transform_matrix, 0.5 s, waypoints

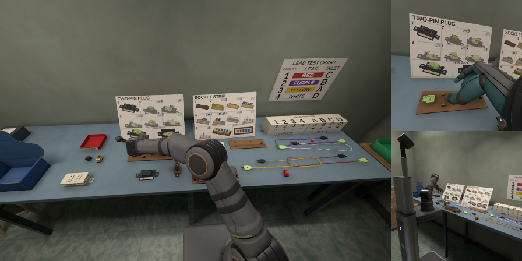R 553 412 158, 28 51 -81, 88 -47 0, 21, tips 13 16 105, 13 63 106, 5 36 63. Base. Camera 23 153 724, 73 -5 -68, -7 -100 0
matrix: 0.380 0.883 0.275 0.553 0.718 -0.470 0.514 0.412 0.583 0.002 -0.813 0.158; gripper: 0.021; thumb: 0.013 0.016 0.105; index: 0.013 0.063 0.106; middle: 0.005 0.036 0.063
base: 0.000 0.000 0.000

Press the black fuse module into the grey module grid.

matrix: 0.380 0.883 0.275 0.552 0.719 -0.470 0.513 0.412 0.582 0.003 -0.813 0.159; index: 0.013 0.063 0.105
base: 0.013 0.153 0.002
